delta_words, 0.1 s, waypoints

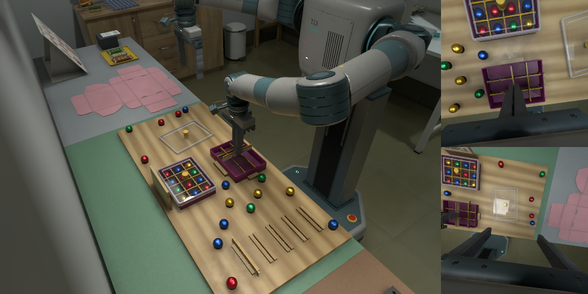R -127 525 1090, 0 100 0, -52 0 85, 128. L 40 716 837, 0 100 0, -53 0 85, 2. Base. Camera 791, -2 64 77, 100 3 0

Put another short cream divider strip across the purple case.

R right 0 tipaway 0 L down 8 ccw 1 close 2 B500500500
